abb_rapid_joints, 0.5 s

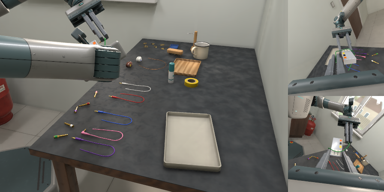R joints -39 110 26 93 0 70 -127, 541 -359 235, 6 94 -32, 90 9 43, 47. L joints 112 8 -99 104 -118 25 -154, 569 -287 288, 29 -85 -44, -90 -9 -43, 6. Torso joints 581. Camera 460 -1113 532, 25 83 -50, 96 -29 0
T_ROB_R: MoveAbsJ [-39.3,110.0,26.4,93.0,-0.2,70.4,-127.0], vmax, fine, tool0;
T_ROB_R: g_MoveTo 47.0;
T_ROB_L: MoveAbsJ [111.7,8.3,-98.7,103.5,-118.1,25.3,-154.1], vmax, fine, tool0;
T_ROB_L: g_MoveTo 6.1;
Set_torso [581.3];

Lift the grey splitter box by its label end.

T_ROB_R: MoveAbsJ [-39.5,110.0,26.4,93.2,-0.1,70.1,-127.1], vmax, fine, tool0;
T_ROB_R: g_MoveTo 37.1;
T_ROB_L: MoveAbsJ [111.5,8.4,-98.6,103.7,-118.4,25.5,-153.9], vmax, fine, tool0;
T_ROB_L: g_MoveTo 0.4;
